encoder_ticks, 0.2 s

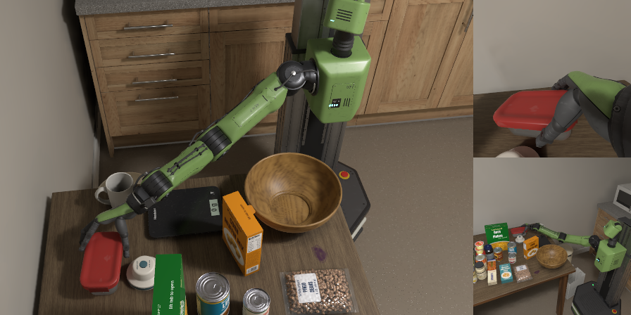R joints 54 54 46 -54 84, 573 -778 55, 66 -28 -70, -24 -96 16, 96, tips 14 -14 122, 23 104 125, 4 101 125, -13 98 122. Torso joints 401. Camera 1406 -569 1255, -68 12 -72, 15 99 2
2663,2664,2568,1431,3004,96,14,-14,122,23,104,125,4,101,125,-13,98,122,401

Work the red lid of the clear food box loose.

2671,2662,2556,1435,2998,96,14,-18,121,23,108,124,4,105,126,-13,103,122,401
